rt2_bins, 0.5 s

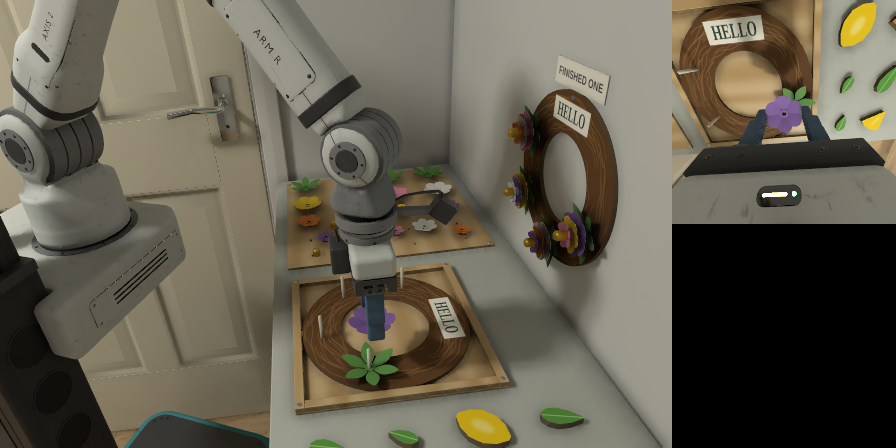R -2 -510 82, -1 -1 -100, -91 -41 1, 51. Base. Camera -473 -663 499, 81 33 -50, 33 -94 -8

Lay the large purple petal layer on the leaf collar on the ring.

0 112 128 117 128 128 128 141 128 128 128
